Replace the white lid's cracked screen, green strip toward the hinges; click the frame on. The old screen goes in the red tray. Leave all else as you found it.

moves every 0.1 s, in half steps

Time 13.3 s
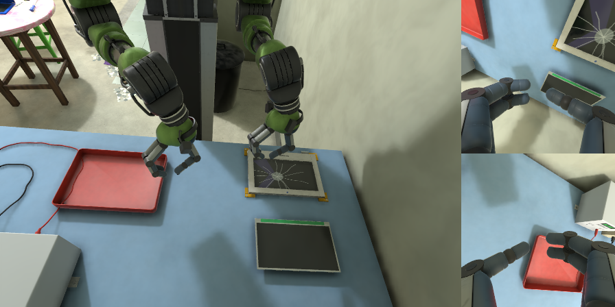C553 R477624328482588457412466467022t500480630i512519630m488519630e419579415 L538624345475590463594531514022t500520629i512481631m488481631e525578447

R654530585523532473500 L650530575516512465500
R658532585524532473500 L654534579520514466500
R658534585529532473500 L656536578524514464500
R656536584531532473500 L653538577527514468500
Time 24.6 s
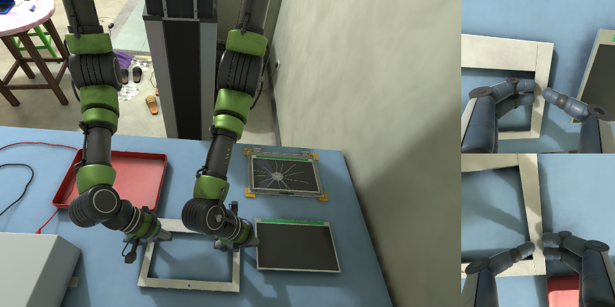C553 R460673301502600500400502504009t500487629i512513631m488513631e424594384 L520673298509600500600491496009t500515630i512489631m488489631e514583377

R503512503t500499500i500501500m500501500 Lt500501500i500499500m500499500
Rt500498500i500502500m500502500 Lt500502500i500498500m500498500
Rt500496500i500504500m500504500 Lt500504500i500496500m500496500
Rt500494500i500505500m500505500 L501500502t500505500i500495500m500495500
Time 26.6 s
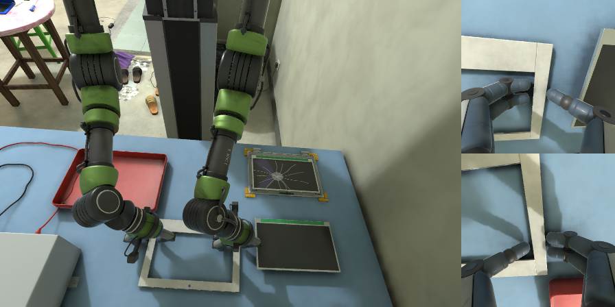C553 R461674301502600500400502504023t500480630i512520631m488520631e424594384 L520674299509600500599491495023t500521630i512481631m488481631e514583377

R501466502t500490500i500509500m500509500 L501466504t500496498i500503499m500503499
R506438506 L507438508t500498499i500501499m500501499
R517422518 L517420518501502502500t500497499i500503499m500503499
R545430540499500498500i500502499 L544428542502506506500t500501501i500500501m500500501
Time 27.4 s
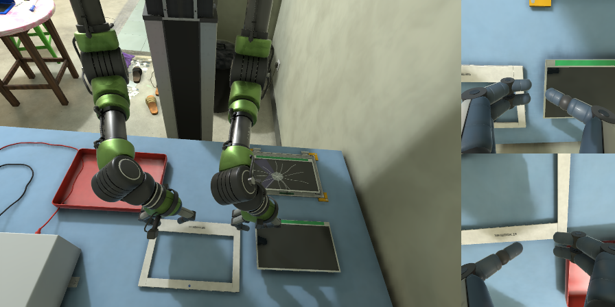C553 R475660313504600499400504504042t500470630i512529630m488529631e426598395 L534660311502600501599498488019t500519629i512483631m488483631e523595398

R612498586 L604498593503516514500
R610498587499500492500 L602498594505516513500
R610498587 L602500594505514513500
R608500588499498492500 L602500594505514513500
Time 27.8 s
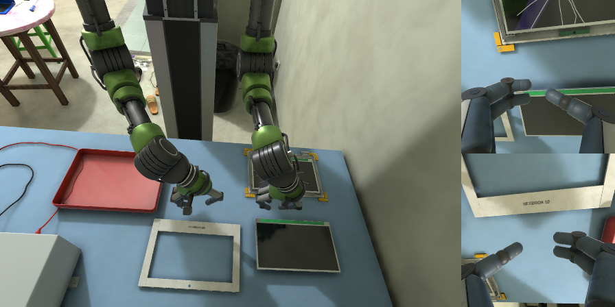C553 R493660327507600499400507504042t500470630i512529630m488529631e427599402 L550660326494600503598507479019t500519629i512482631m488482631e528600414

R610500587 L602500594505516513500
R610500587500498494500 L601498592504516511500
R610498587500498494500 L601498592504516511500
R610498587499500492500 L601498592502514512500
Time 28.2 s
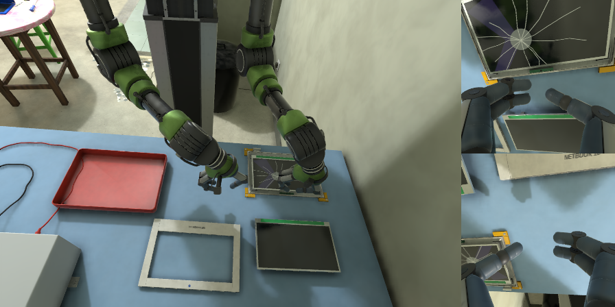C553 R512660341510600499401510503042t500470630i512529630m488529631e430599405 L567660342486599506595515471019t500519629i512482631m488482631e529601425

R610498587501500491500 L601498592503514514500
R610498587 L599498593505516513500
R608500586500498494500 L599500591505516513500
R597512579500498494500 L590512583504514511500
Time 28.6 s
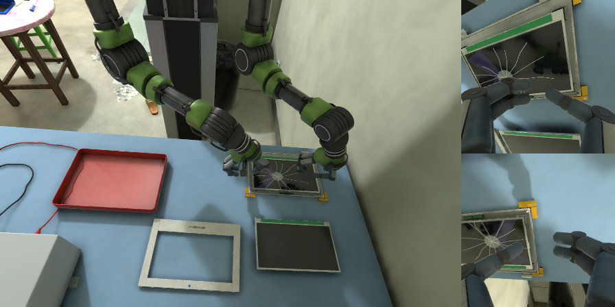C553 R530660355513599499401513503042t500470630i512529630m488529631e435598406 L583660357478597509590524464019t500519629i512482631m488482631e529601428

R582524567500498494500 L577524571503512508500
R553534545 L548534549502508506500
R525536525 L524538526
R507528508 L506528511
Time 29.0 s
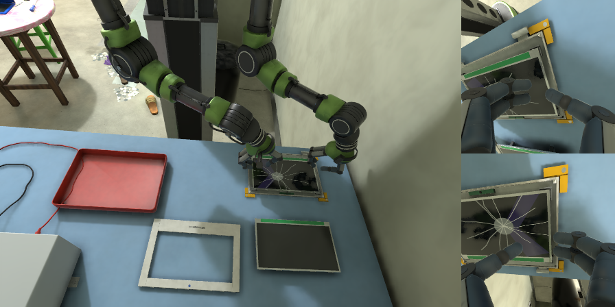C553 R541665364515599500401515502042t500470630i512529630m488529631e440597406 L593665366474596512587528459019t500519629i512482631m488482631e530601427

R499516503499500498500
hold
hold
hold
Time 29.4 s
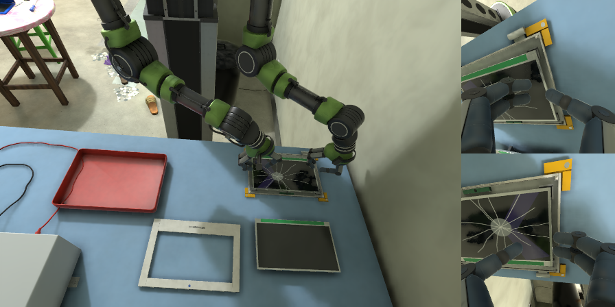C553 R541667364516599499401516502042t500470630i512529630m488529631e441597406 L593667367474596512587528459019t500519629i512482631m488482631e530601427

hold
R496498501 L498498501
L497498499
hold
hold
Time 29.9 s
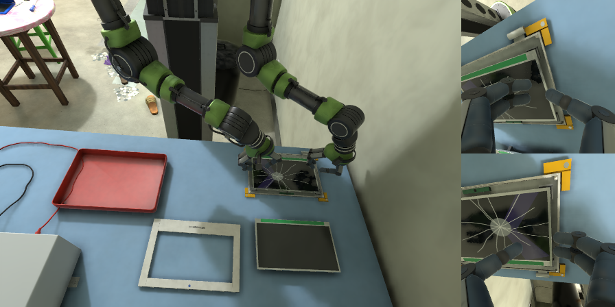C553 R541667364516599499401516502042t500470630i512529630m488529631e440597406 L593667366474596512587528459019t500519629i512482631m488482631e530601427

hold
R499512503 L494512502499500498500
R501524502 L492524501
R501530502 L492532503
R499528503 L494528502
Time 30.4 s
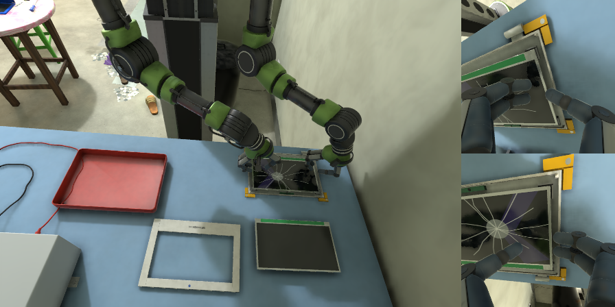C553 R541670364516599500401516502042t500470630i512529630m488529631e441597405 L592670366475596512587528459019t500519629i512482631m488482631e530601428

R499518503 L496518501
R499510503
R504502501 L492502501
R509500501 L487500500
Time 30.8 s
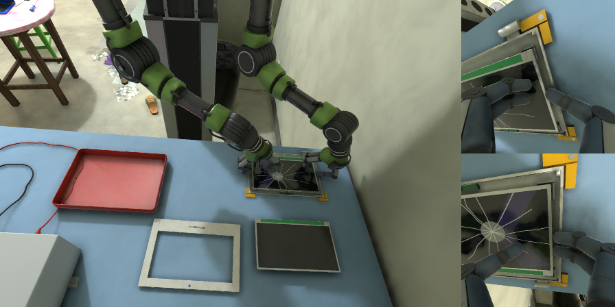C553 R541673364516599499401516502042t500470630i512529630m488528631e442597405 L592673366475596512587528459019t500519629i512482631m488482631e530601428

R513498500m500501499 L484498501
R513498500 L484498501
R511498501 L484500503
L488502502
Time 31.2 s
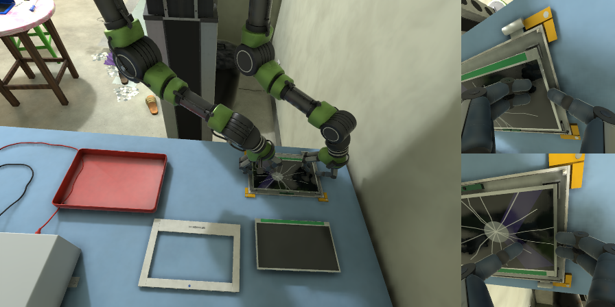C553 R543673364515599499401515502046t500470630i512532630m488532631e444596404 L591672366476596511587527459022t500522630i512482631m488482631e529601428

Rm500496500 Lt500496500
R504498501i500495501 Lt500495499
R504494501i500494501m500494500
R504488501i500493500m500493499 Lt500494499
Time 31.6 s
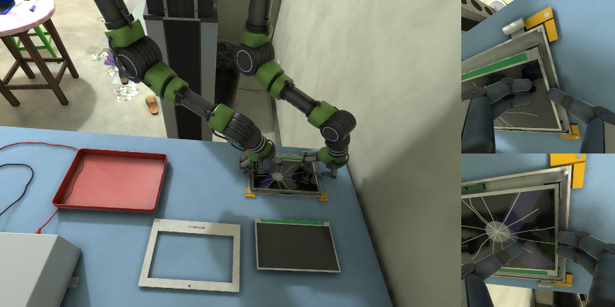C553 R543672364515599499401515502046t500470630i512533631m488533631e444596404 L591672366476596511587527459023t500522630i512482631m488482631e529601428

R504482501i500492500
R504478501i500492499m500492499 Lt500493499
Ri500491498m500492498 Lt500493498
Rm500491498
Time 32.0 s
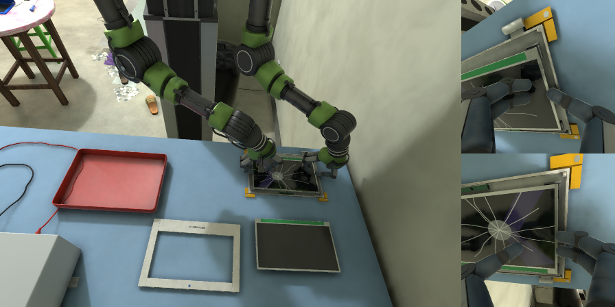C553 R543670364515599500401515502046t500470630i512533633m488533632e443596404 L591672366476596511587527459021t500521631i512482631m488482631e529601428

Ri500490496m500490497
Lt500493497
Ri500489496m500490497
Ri500489496m500489497 Lt500492497
R502492499 L484502503
R494492500i500489495m500489496 L476502504t500492496
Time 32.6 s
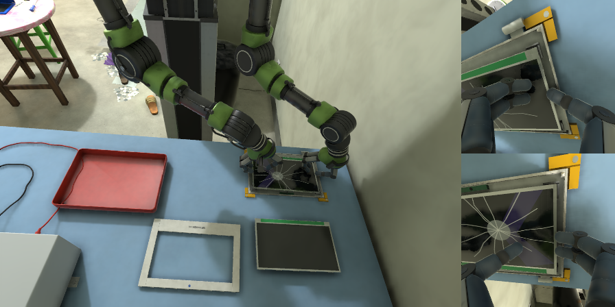C553 R542670364515599500401515502044t500470630i512531632m488531631e443596405 L591672366476596511587527459021t500521631i512482631m488482631e529601428

R485488501i500489495m500489496 L467498503t500491496
R480486503i500489495m500489496 L461490503
R477476501 L459476503
R477464501i500489496m500489497 L460458505t500490495
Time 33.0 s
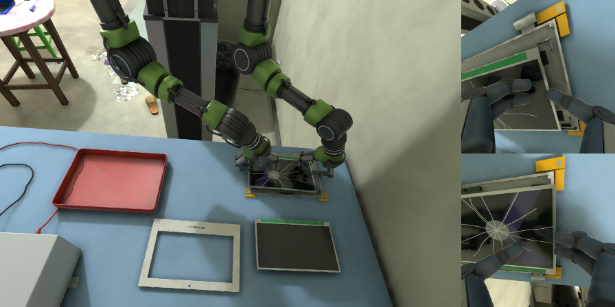C553 R538669364515599500401515502043t500470630i512530630m488530630e439598406 L586670366476596511587527459022t500521631i512482631m488482631e527601430

R466458499i500489496 L450448502
R443456494499502498500i500489496 L427450497501502502500t500489495
R416466489 L401462489
R396478485499504498500 L378478484501504502500t500489495
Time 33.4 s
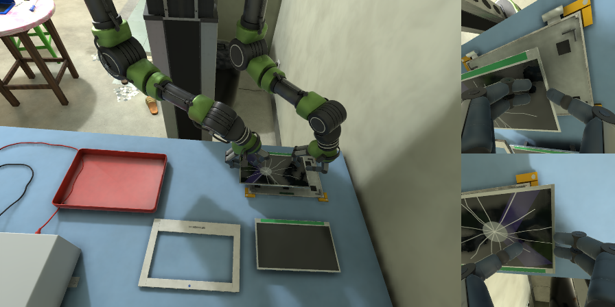C553 R527663363515599499401515503042t500470630i512529630m488529631e431600410 L576662364476596512587526459021t500520630i512482631m488482631e524601435

R384488483 L368492479501504502500t500489494
R380492482499504498500 L361500478501506502500
R379494480500504500500i500490497 L361502478
R379494480500504500500 L361502478501506504500
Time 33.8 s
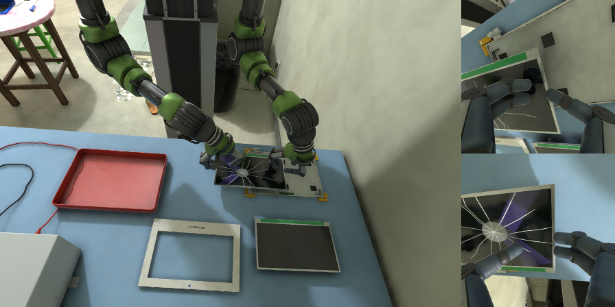C553 R509663360516599499401516505042t500470630i512529630m488529631e418601417 L558662360477597512587526457020t500519629i512482631m488482631e522601441

R381496479500504500500 L361502478t500490495
R379496480 L361502478499504504500
R379496480499504498500 L361502478499504503500
R378496478 L361502478499504503500
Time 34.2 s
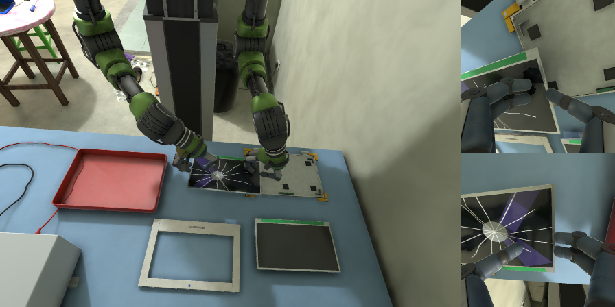C553 R486663356516599499402516507043t500470630i512529630m488529631e411601427 L535662355477597513586526455020t500519629i512482631m488482631e525600442

R379496480500504500500 L361502478501506502500
R379496480498504501500m500490496 L361502478t500490496
R379496480498504501500 L361502476499506504500
R379496480498504501500 L361500476
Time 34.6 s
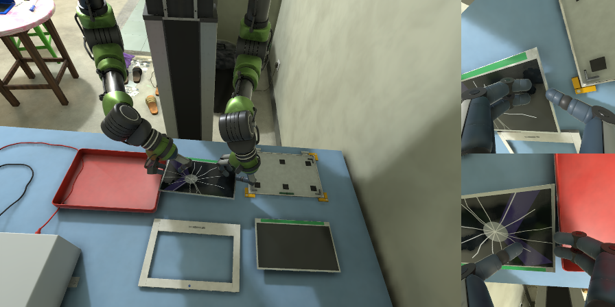C553 R465663353516599498402516509043t500470630i512529630m488529631e410599435 L514662351477596514584526453020t500519629i512482631m488482631e527601437

R379498480500504500500i500489497 L361500476499506503500
R380498482500504500500 L361500478
R378498484500504500500m500490495 L360500480501506502500
R377498491501504502500 L359500485501506504500t500489495
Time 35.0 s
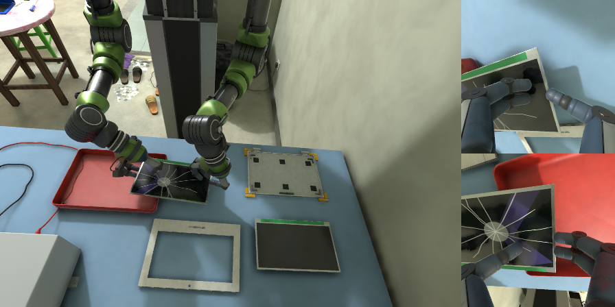C553 R445663349517599498402517512043t500470630i512529630m488529631e415599438 L493663346478597514584526452020t500520630i512482631m488482631e525601428

R377498498501504502500 L360498491501506504500
R375498507501506502500 L358498498499508503500
R377500512500506500500 L358498504499508503500
R377500519500506500500 L357500509499508503500t500489495
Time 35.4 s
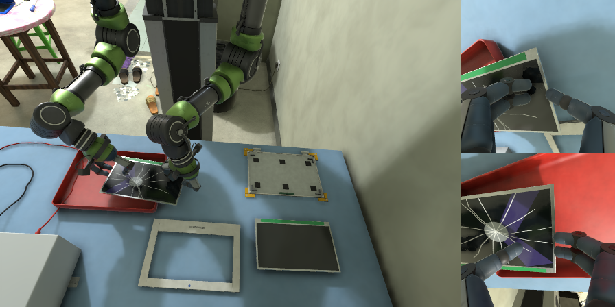C553 R423663349516599497403517515043t500470630i512529630m488529630e421599436 L472663345478597515582526449020t500519630i512482631m488482631e518600419

R381500524501506502500 L362500511499508504500
R386500524501506502500 L367500514499508503500
R404500522501506502500 L384498512
R425500517 L406498511501506502500t500489495
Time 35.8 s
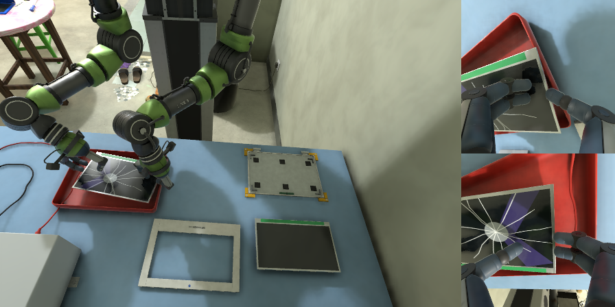C553 R404663352516599496403516518043t500470630i512529630m488529630e424600431 L453664347479597515580526446020t500519629i512482631m488482631e509597412

R454500514 L435496507
Rm500490496
Ri500490497
L489496504
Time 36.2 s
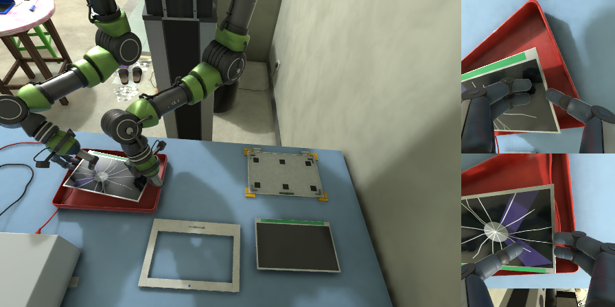C553 R399663353515599497403516519043t500470630i512529630m488529630e424600428 L448664347479596516580527446019t500519629i512482631m488482631e505596409

L491496503499502503500
hold
R509500501i500490498 L491498503
R509508501 L491508503
R510518503 L491518503
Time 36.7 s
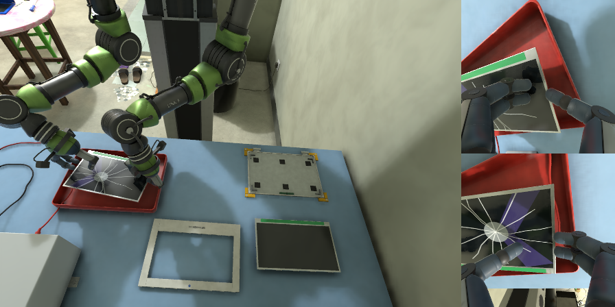C553 R399663353515599497403515519043t500470630i512529631m488529630e423600428 L448664347479596516579527445019t500519629i512482631m488482631e505596409

R510526503i500490497 L492528503
R511526502t500499500i500491497m500491497 L492528503t500492496i500497500m500497500
R511520502500500500500 L489522504497502499500
R513512502501500502500t500498500i500493497m500492497 L487514505497502497500t500494496i500496500m500496500
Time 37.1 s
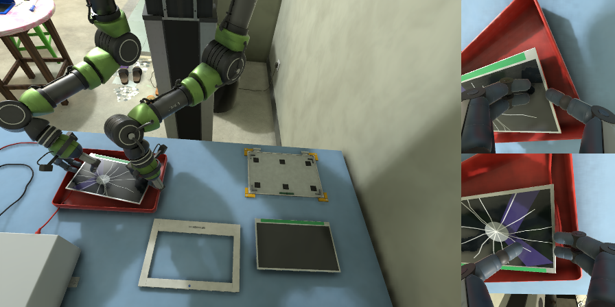C553 R399667353515599497403515519043t500469630i512529631m488530630e423600428 L448669347479596516579527445021t500519630i512481631m488481631e505596409

R513506502501500504500m500493497 L485508505496502493500t500495496i500497500m500497500
R516504503501500504500t500497501i500495499m500494499 L485506505497500492500t500496496i500497500m500497500
R516504503501500504500m500494499 L485506505497500491500t500497496i500496500m500496500
R515504501501500504500t500497503i500496502m500495502 L485506505497502491500t500497496
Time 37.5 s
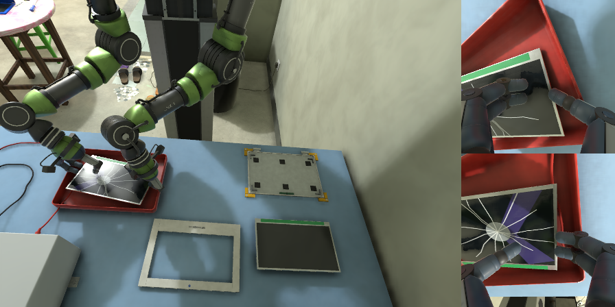C553 R400668353512599497403513519047t500467631i512534632m488527630e423600429 L446671348484597515581522445029t500523629i512477631m488477631e502595408

R513506502501500504500t500497503i500494502m500504504 L487506505497502491500t500499497i500496500m500496500
R513506502501500504500t500497503i500493502m500509505 L487506505497502492500t500500498i500497500m500497500
R513508502501500504500t500497504i500492503m500510505 L487508506497500491500t500502499i500495500m500495500
R513508502t500496505i500492505m500509506 L489508506497500491500t500502499
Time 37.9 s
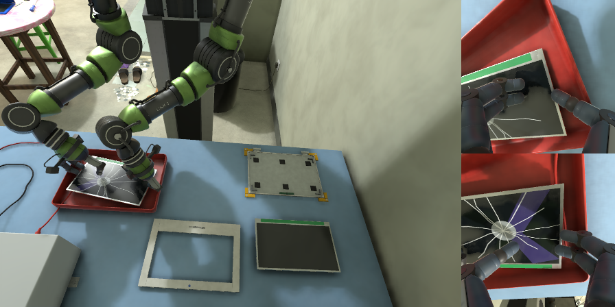C553 R401669353509600498402509519056t500463634i512539637m488533635e424600430 L445672348489598514581517445038t500528628i512473631m488473631e499594407

R511508502501500502500t500497505i500491505 L489506506497500491500t500503500i500495500m500495500
R509506501501500502500 L491504505497502491500t500502500
R505502502 L498500505
R501498504 L505496502
